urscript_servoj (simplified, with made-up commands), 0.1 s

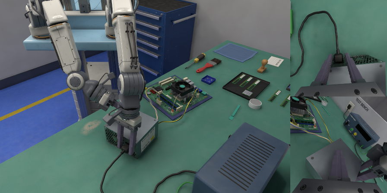R joints -34 62 89 116 41 1, 723 282 952, 19 83 -52, 90 6 42, 0. L joints 11 60 76 13 37 124, 841 257 910, 16 -11 -98, -58 -81 -1, 40. Torso joints 797. Camera 1315 335 1491, -80 -2 -60, -2 100 -1
right: servoj([-0.5859, 1.0882, 1.5548, 2.0291, 0.7191, 0.0104])
right: rq_move(255)
left: servoj([0.1852, 1.0425, 1.3254, 0.2277, 0.6432, 2.1601])
left: rq_move(128)
set_torso([0.797])

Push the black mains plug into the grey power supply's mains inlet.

right: servoj([-0.5864, 1.0450, 1.5921, 2.0237, 0.6980, 0.0186])
right: rq_move(207)
left: servoj([0.1866, 1.0376, 1.3259, 0.2274, 0.6460, 2.1602])
